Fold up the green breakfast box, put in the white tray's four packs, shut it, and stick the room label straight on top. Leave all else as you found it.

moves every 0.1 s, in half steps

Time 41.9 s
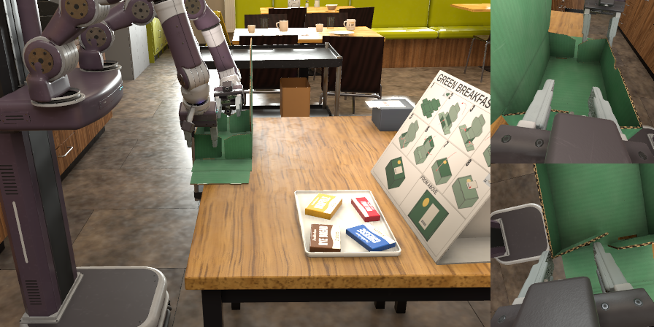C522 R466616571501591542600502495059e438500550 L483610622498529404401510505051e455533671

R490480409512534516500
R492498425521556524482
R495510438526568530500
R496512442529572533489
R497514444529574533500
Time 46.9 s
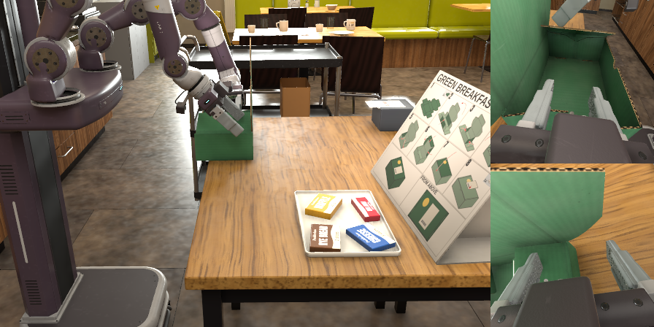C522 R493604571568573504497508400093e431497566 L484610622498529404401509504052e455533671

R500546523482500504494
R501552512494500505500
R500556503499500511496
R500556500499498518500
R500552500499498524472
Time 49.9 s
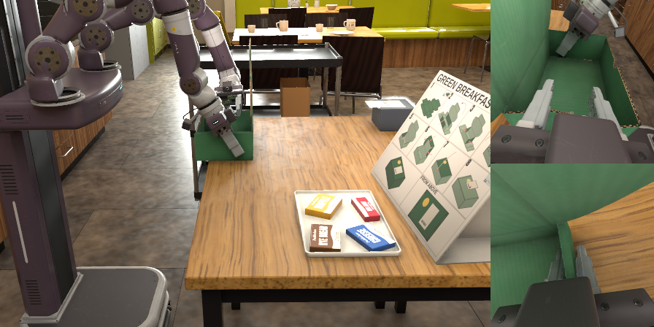C522 R492625573549587495497496400015e442509571 L484610622499529404401509504052e455533671

R502524493
R502526493
R503528495
R503528495
hold
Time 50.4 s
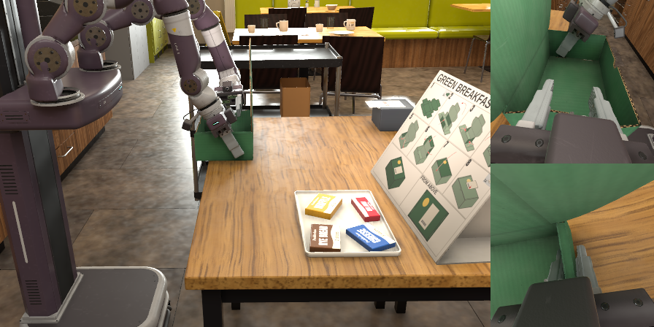C522 R492625573549587496497497400015e442510571 L484610622499529404401509504052e455533671

hold
R503528495
hold
hold
R505528493
hold
hold
R505530493
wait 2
R505528493
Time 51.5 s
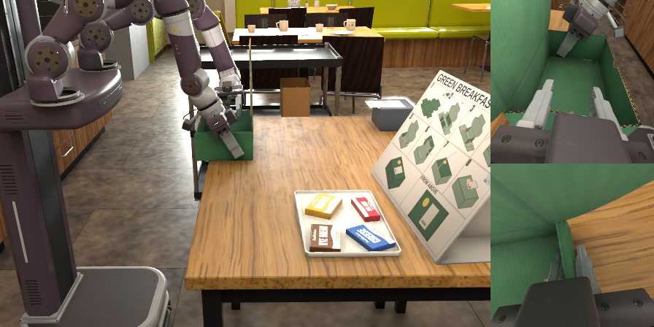C522 R492626573548588496497497400014e442510571 L484610622499529404401509504052e455533671

hold
hold
R506506495494498492515
R509488495491498489500
R509488495489498489500
R508496497488500491470
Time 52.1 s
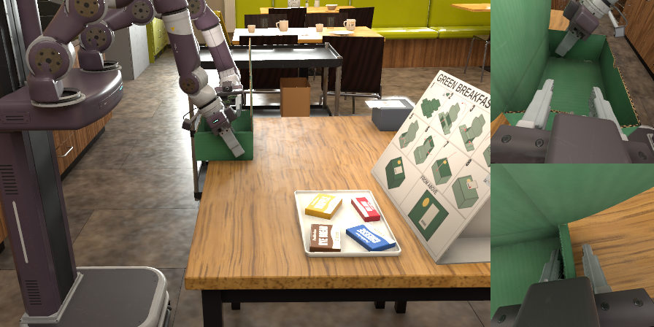C522 R492624572551586492498492400030e442509572 L484610622499529404400509504052e455532671

R504500499491500495500
R503500498
R502500499500500497500
R503498500506500498500
R503498500509500498500
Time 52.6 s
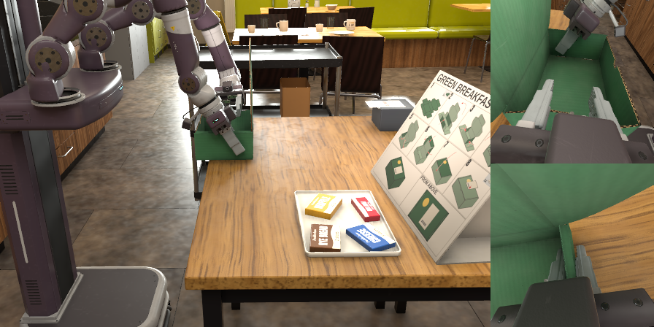C522 R493623573552586495498496400013e441508571 L484610622499529404400509504053e455532671

R502498499508500497500
R502500496499500498500
R502498496492500499500
R501500494
hold
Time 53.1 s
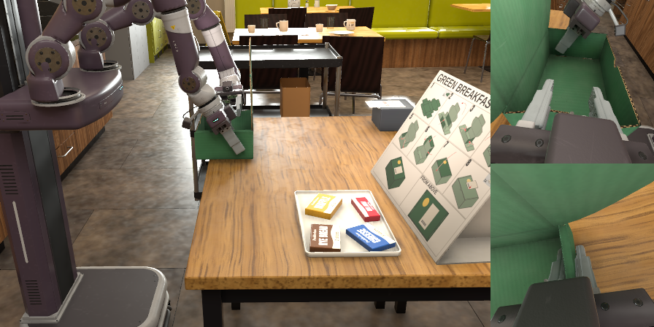C522 R493623573552585496498497400013e441508571 L484610622499529404400509504053e455532671

hold
hold
R501502494494500499508
R501508494
R502514496
R502516496497500500508
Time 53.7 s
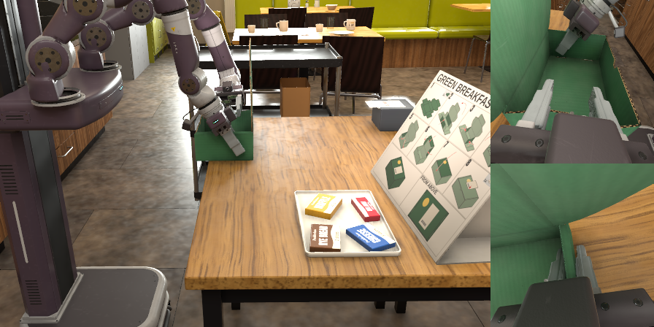C522 R493624573552585495498495400014e441509571 L484610622499529404400509504053e455532671

R502518496
R502522496
R503526498
R503526498
R503526498
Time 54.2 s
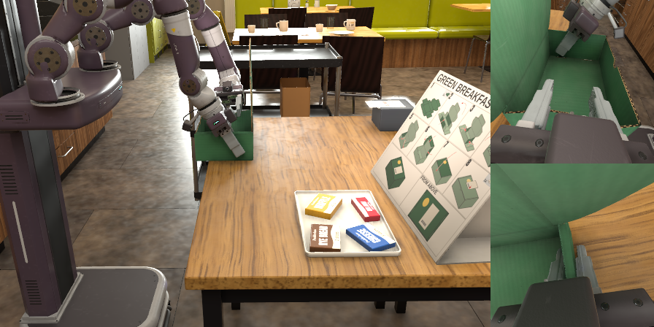C522 R492625573551586495498495400015e442510571 L484610622499529404401509504053e455533671

R503528498498500497500
hold
hold
R505528496
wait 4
R505528496
hold
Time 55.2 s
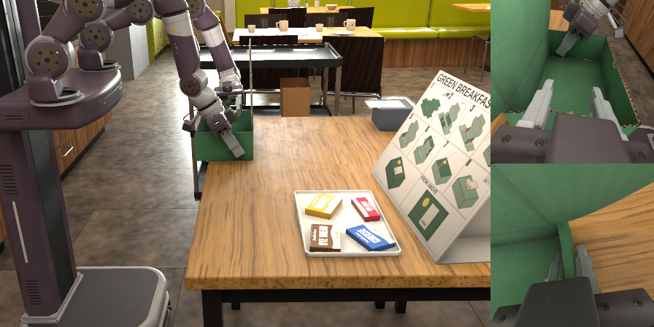C522 R492625573551586495498496400015e442510571 L484610622499529404401509504053e455533671

R505530496
hold
hold
R505528496
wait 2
R504508502496500495515
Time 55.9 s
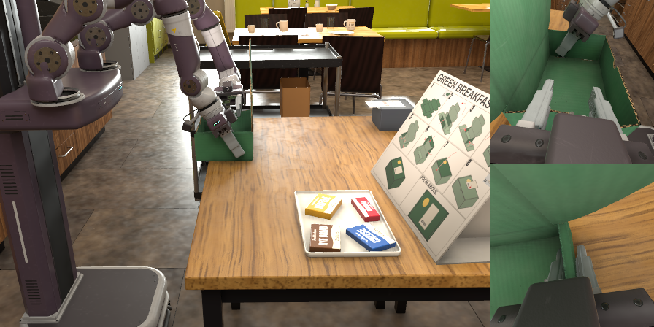C522 R492625573550586495498496400016e442510571 L484610622499529404401509504053e455533671

R504492505495502497500
R505492503491502495500
R506498501486502495470
R502500499489500496500
hold
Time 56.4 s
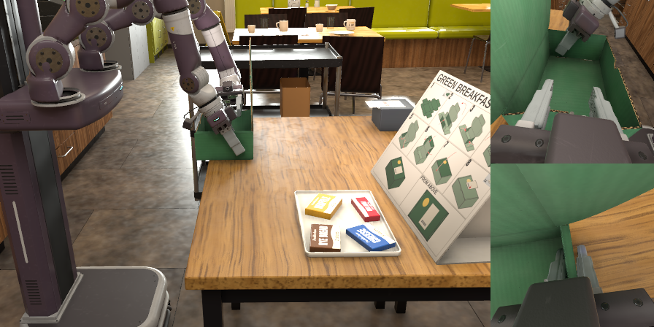C522 R493624573551586490498490401016e441509573 L484610622499529404400509504053e455532671

R501500502502502499500
R501498502506502498500
R501498502508500497500
R501498502506500498500
R502500499499502498500
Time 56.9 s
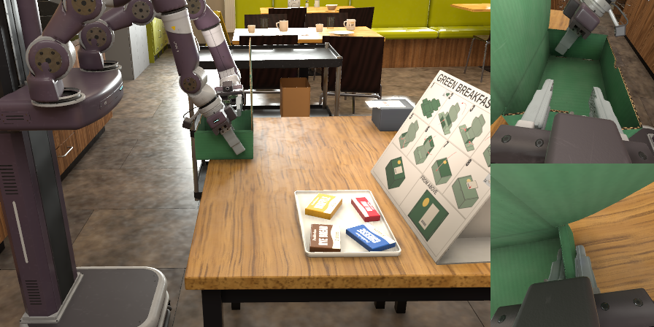C522 R493623574551586497497498400013e441508571 L484610622499529404400509504053e455532671

R500500497492500499500
R500502497492500499500
hold
hold
R500502497
R500502497494500499508
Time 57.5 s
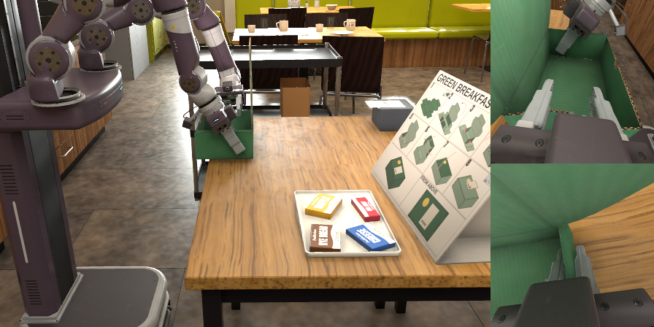C522 R493623574551586496498497400013e441508571 L484610622499529404401509504053e455532671

R500508497
R500514497
R502516499497502500508
R502518499
R502522499
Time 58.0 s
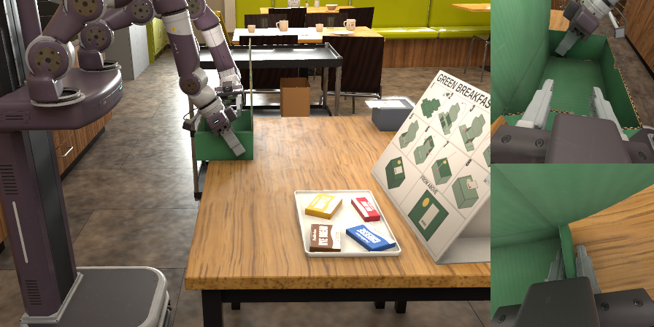C522 R493624573551586495497495400015e442509572 L484610622499529404401509504053e455533671

R502526499
R502526499
R502526499
R503526500
R504528499
hold
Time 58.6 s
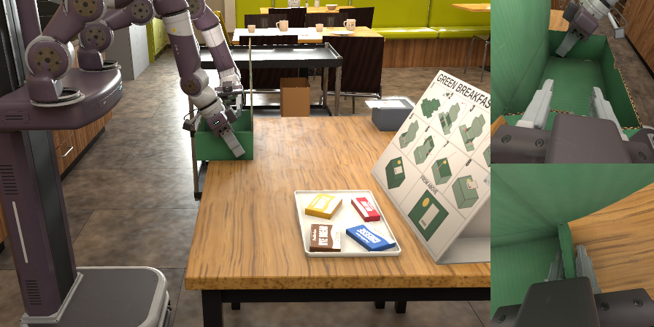C522 R492625573550587495497496400015e442510572 L484610622499529404401509504053e455533671

hold
hold
R504528499
hold
hold
R504528499
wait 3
R504530499
hold
hold
R504530499496500495508
R503532498
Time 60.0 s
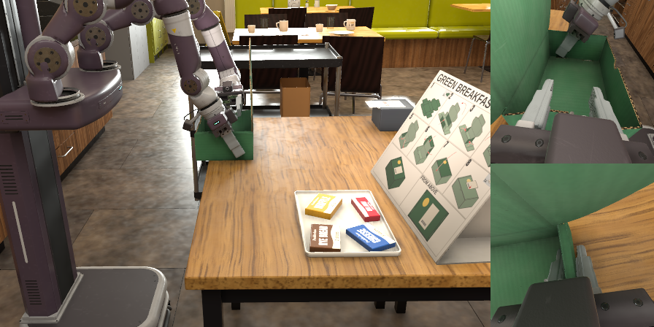C522 R492625573549587495497496400015e442510571 L484610622499529404401509504053e455533671

hold
R503532498
hold
hold
R503532498497500492500
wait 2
R503524498
R503518498
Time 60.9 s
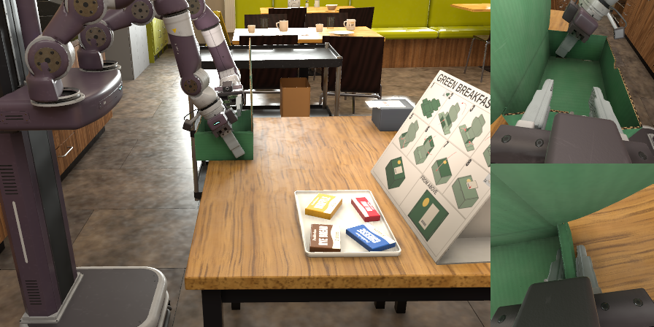C522 R492626573549587495497496400015e442510571 L484610622499529404401509504053e455533671

R503514498 L502518499
R503512498 L503518498500500503506
hold
hold
R503514498
hold
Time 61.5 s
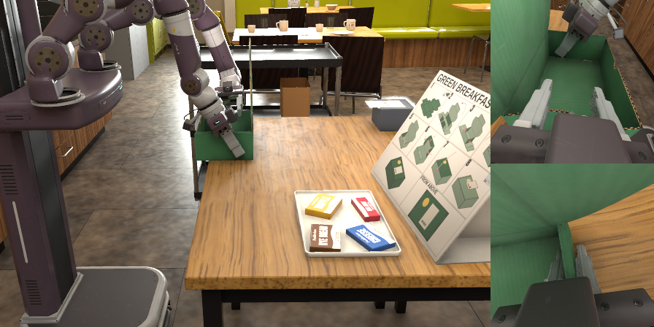C522 R492625573550587495497495400015e442510571 L484610622498529404400509505057e455533671

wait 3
R502498496497500492519
R502486496
R502484496
hold
hold
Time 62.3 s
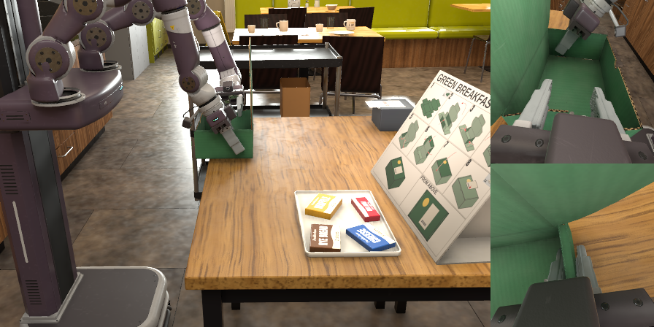C522 R492623573551586494497494400015e441508572 L484610622498529404400509505057e455533671

hold
L503518500
hold
hold
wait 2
R503502500498500501500
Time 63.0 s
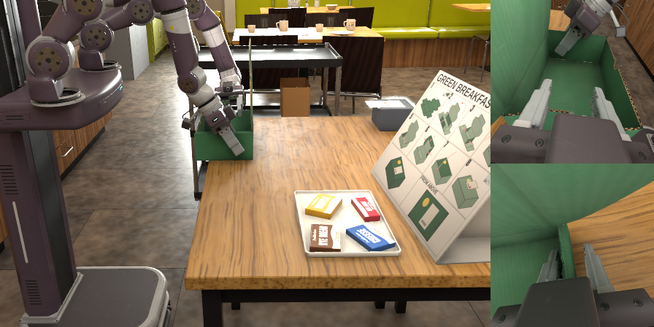C522 R492623573552585494497494400034e441508572 L484610622498529404400508505057e455533671

R504502502
R504502502
hold
hold
L501516502500498500500
L500514500500498497508
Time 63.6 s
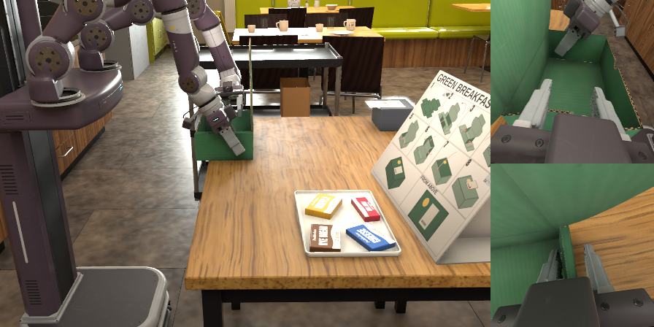C522 R493623573552585493497494400034e441508572 L484610622499529404400509504057e455533671

hold
L497516500
L497516500498500501500
hold
hold
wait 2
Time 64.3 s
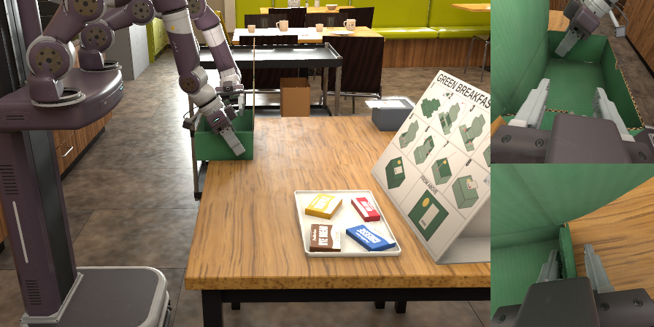C522 R493623573552585493497494400034e441508572 L484610622499529404401510504063e455532671

R501504494496500501496
R498508491491500505466
R497506492
hold
R499502496502500503500
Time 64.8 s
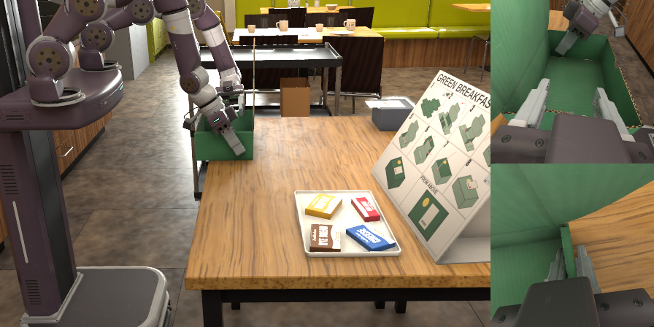C522 R493624572551586492498492400015e441509572 L484610622499529404401510504064e455532671

R498500497507500502500
R498498497508500501500
R498500494507500502500
R499498493498500501500
R499498493493500501500
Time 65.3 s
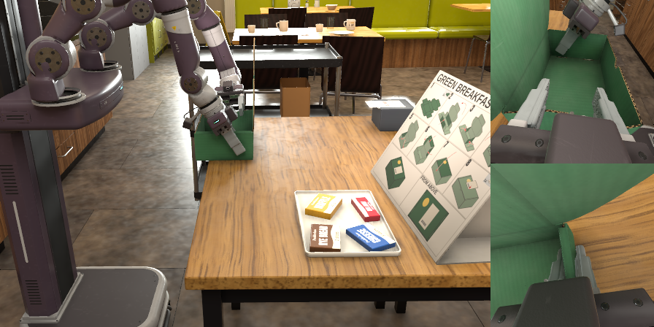C522 R493623573551586498497499400012e441508570 L484610622499529404401510504064e455532671

R498500494494500502500
hold
hold
R498504494496500501508
R499508493
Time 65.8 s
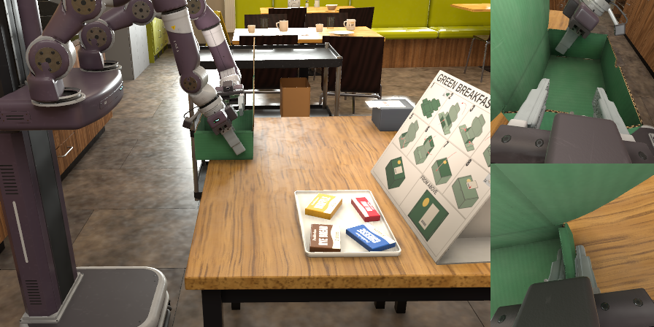C522 R493623573551586496497497400013e441508570 L484610622499529404401510504064e455532671

R498512494
R499514496498500501508
R499520496
R499524496
R499524496
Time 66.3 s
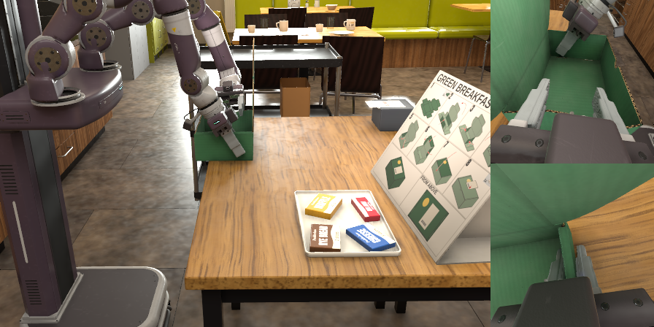C522 R493625572550587495497496400015e442509570 L484610622499529404401510504063e455532671

R499526496
R499526496
R501526494
R501526494
R501526494
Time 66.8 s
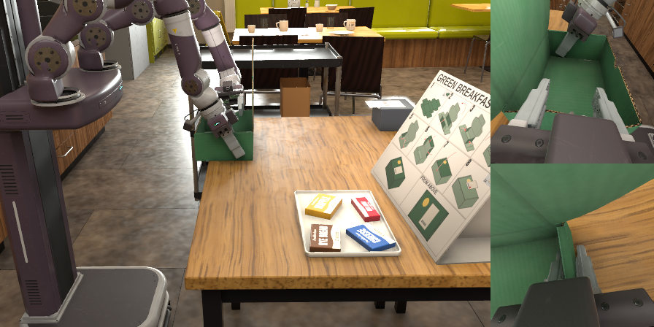C522 R493626572549587495497497400015e442510570 L484610622498529404401510505063e455533671

R501528494
hold
hold
hold
hold
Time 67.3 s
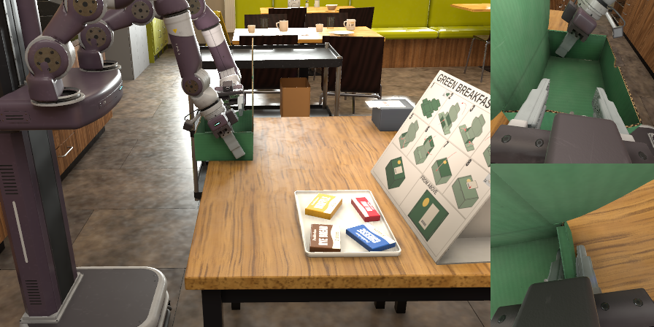C522 R492626572548588496497497400015e442510570 L484610622498529404401510505063e455533671

R501510494496498495490 L499510488
R501496494 L499502486
R502492496498498494500 L497476510
L497452548
L498456588500496503500
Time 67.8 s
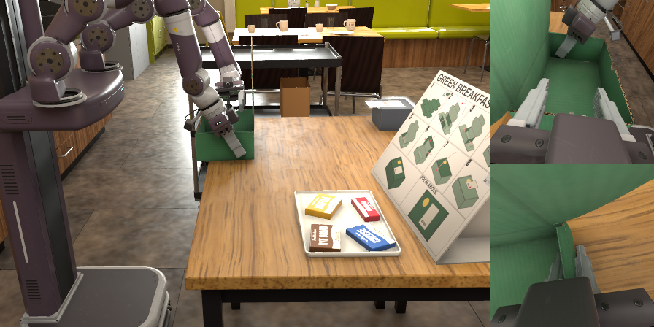C522 R493625572549587497497497400013e441509570 L484605626499529404400509504065e453528673

L496480608500492510487
L488504601502476529500
L480518584503462546480
L473524569503452559500
L469528565505446565487
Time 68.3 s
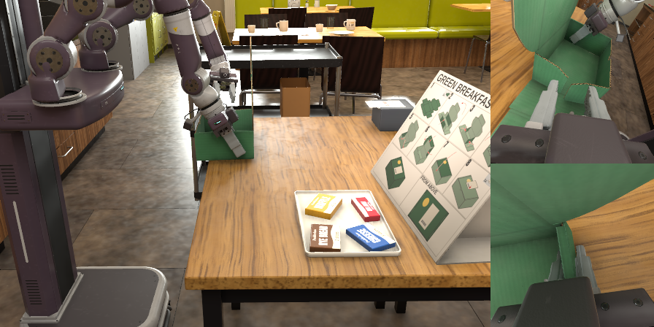C522 R493625572549587496498497400013e441509570 L481606650514533407405479478040e445526690

L468530566506446566500
L466532567506446566488
L466532567507446568500
L466532567507446568491
L466534567506446566500
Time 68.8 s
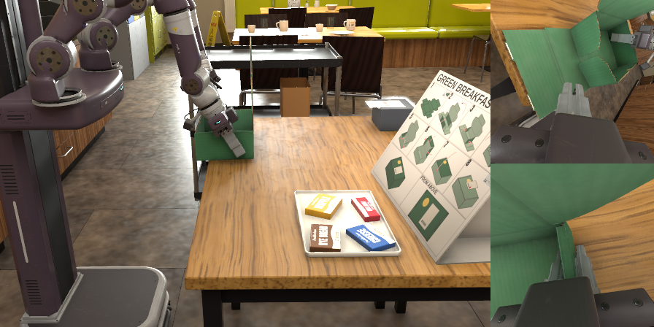C522 R493625572549587496498497400013e441509570 L472614668532552421454436439003e435519699

R498500497 L468540566505450562495
L476564560505464545500
L484582551504478528500
L492560532503490513500
hold
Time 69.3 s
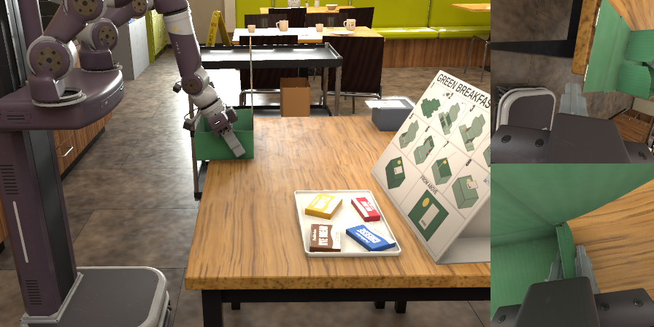C522 R493625573549587496498497400013e441509570 L467629682533565432498428430000e432526706

hold
hold
L499500498
hold
L497502500
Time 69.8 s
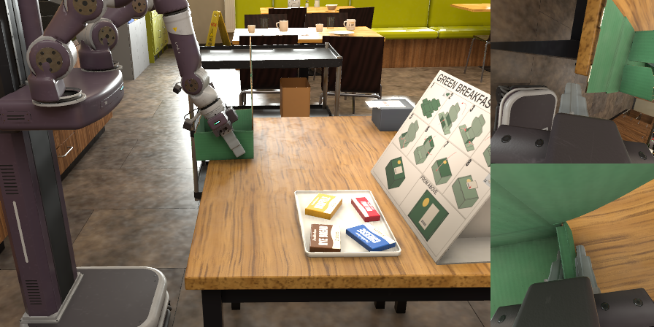C522 R493625572549587496498497400013e441509570 L467630682533566432498429430000e432526706

hold
hold
hold
L499520486500498500500
L498538468500496500500
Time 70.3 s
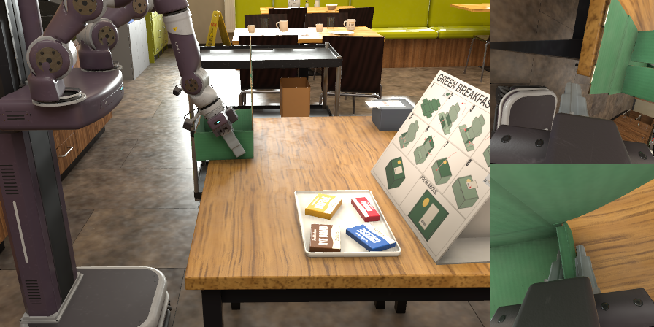C522 R493625572549587496498497400013e441509570 L467633680533566432499429430000e433527706

L497534454
L498516448
L497494464
L498472484
L498444494500496497500
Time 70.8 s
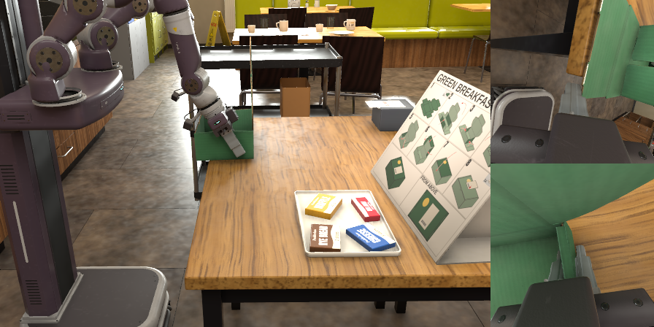C522 R493625572549587496498497400013e441509570 L467632672534566433499429429000e436528702

L499422488499494493500
L498412478499494493500
L499414470499494493500
L503418462499494493500
L509426457500492490516
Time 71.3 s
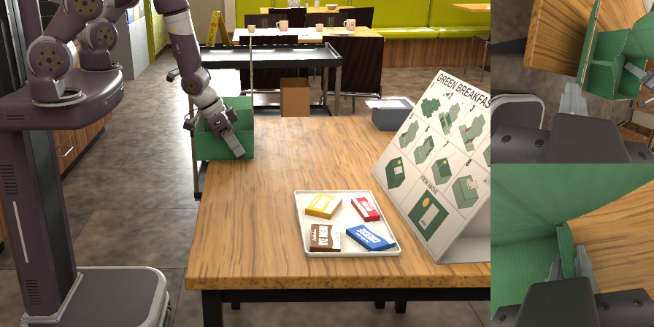C522 R493625572549587496497497400013e441509570 L467611665543564436500430429000e430508694

L530440454504494492500
L553454454509494493528
L566466451514494492500
L569472451517494492513
L569476451519496492500
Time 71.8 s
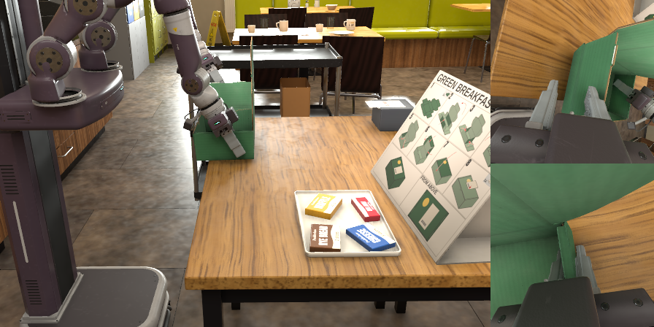C522 R493625572549587496497497400013e441509570 L482601653550568447499439421041e430497676

L567482450521496491512
L563488451524494489500
L557494453530492487518
L536500459538490480500
L513504465546490477500
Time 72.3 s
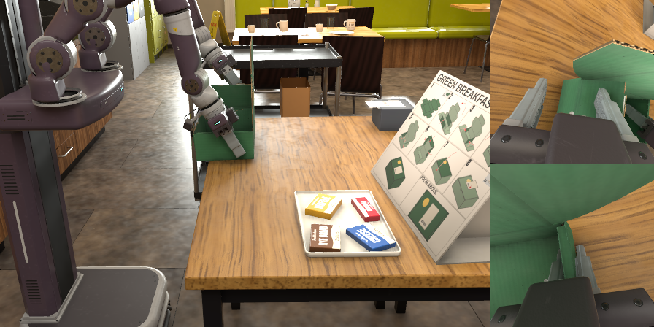C522 R493625572549587496497498400013e441509570 L496600640562572470498463407070e431495658

Re504502505 L494506479535492483500e472510448
hold
L496502501504500499500
L498502501
hold
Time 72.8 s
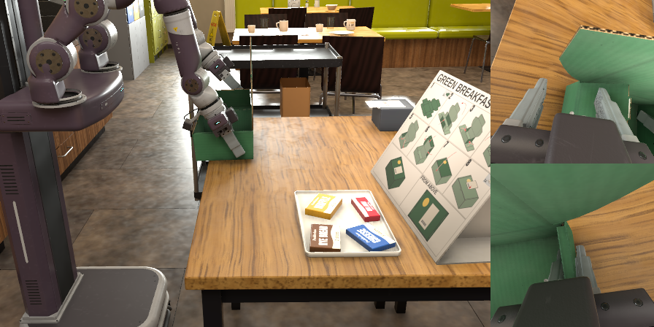C522 R493625572549587497499497400013e441509570 L496600639567571480499474403070e428496651

hold
L497504492507500499500
L498510484517500499524
L497518477528502501500
L498526471536502500500
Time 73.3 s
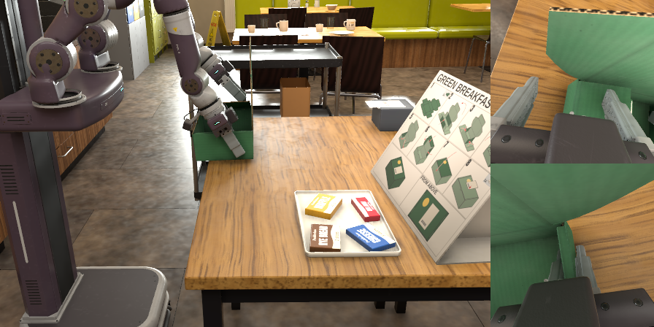C522 R493625572549587497498497400013e441509570 L496603635567573490499488401094e427497647

L496536472531500501500
L496544478518500501494
L497548490507502505500
L498552497503502510495
L497550500501500517500
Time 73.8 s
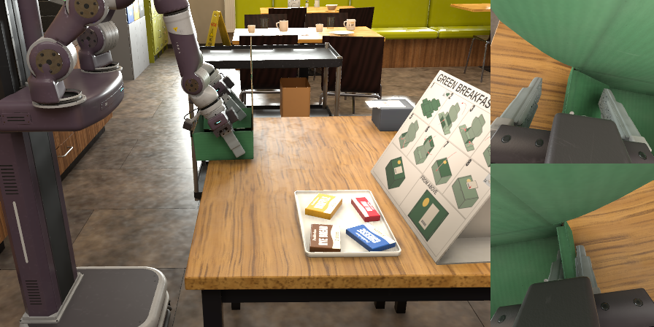C522 R493625572549587497498497400013e441509570 L496615631564577499499500400084e434505639

L496548501502500522471
L495536504504500522500
L493524508508500519485
L495514509510500513500
L495514514513500507489
